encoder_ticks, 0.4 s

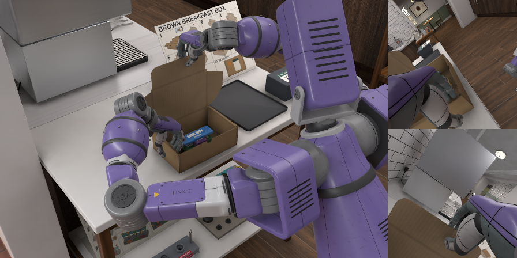R joints 137 15 -76 93 48 -92 71, 612 35 1151, 37 0 -93, 93 0 37, 15, tips 16 33 123, 21 61 124, 4 65 124, -13 63 122. L joints 102 59 -58 101 111 -82 -50, 478 192 952, 0 -1 -100, 0 100 -1, 35, tips 15 -21 124, 21 -71 125, 4 -72 124, -12 -73 121. Torso joints 352. Base. Camera -370 709 1783, 65 -46 -60, -59 -81 -2
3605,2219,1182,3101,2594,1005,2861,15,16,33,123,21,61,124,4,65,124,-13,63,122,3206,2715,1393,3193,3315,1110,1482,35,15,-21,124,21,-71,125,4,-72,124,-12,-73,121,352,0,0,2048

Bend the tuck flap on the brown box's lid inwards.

3601,2220,1180,3105,2590,1006,2866,17,15,29,124,21,64,125,4,59,125,-13,54,122,3203,2715,1390,3191,3311,1109,1480,37,15,-21,124,22,-73,125,4,-73,125,-12,-73,121,352,0,0,2048
